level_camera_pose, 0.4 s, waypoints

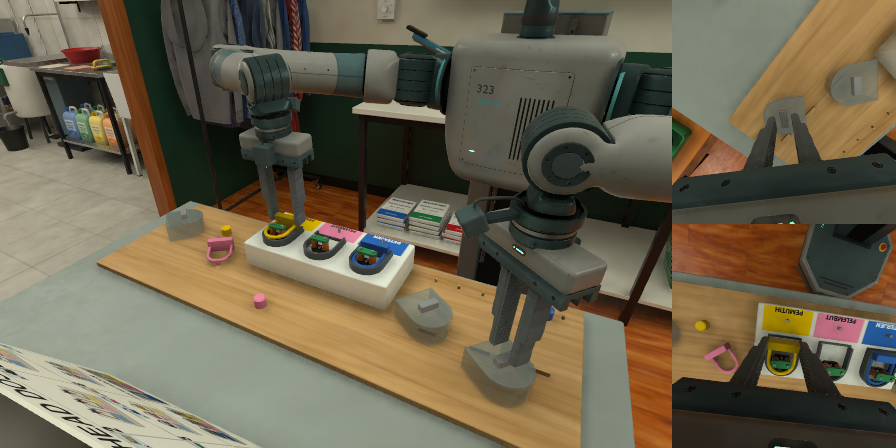R -108 374 684, 4 100 3, 87 -2 -48, 51. L 211 392 357, 0 100 0, -33 0 94, 26. Camera 1327, -1 50 86, 100 3 0
R473593421504600503587498452051 L553598339500600500467500594026

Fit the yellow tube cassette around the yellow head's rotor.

R473596421500600500587500451041
